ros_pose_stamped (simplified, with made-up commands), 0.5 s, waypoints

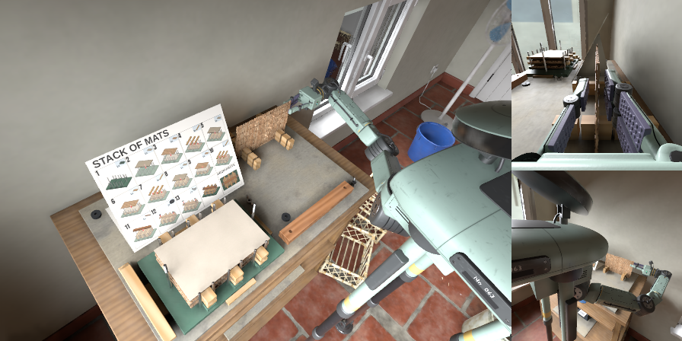R 781 20 150, -26 97 0, 97 26 0, 21. Base. Camera 7 640 891, 55 -36 -76, -44 -89 11
pose: {position: {x: 0.7813, y: 0.0200, z: 0.1497}, orientation: {x: -0.428, y: -0.561, z: -0.432, w: 0.561}}
gripper: {position: 0.0210}
base: {forward: 0.0000, left: 0.0000, turn_left: 0.000}

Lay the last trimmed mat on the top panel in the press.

pose: {position: {x: 0.7812, y: 0.0228, z: 0.1497}, orientation: {x: -0.428, y: -0.561, z: -0.432, w: 0.561}}
gripper: {position: 0.0000}
base: {forward: 0.0000, left: 0.0002, turn_left: 0.000}
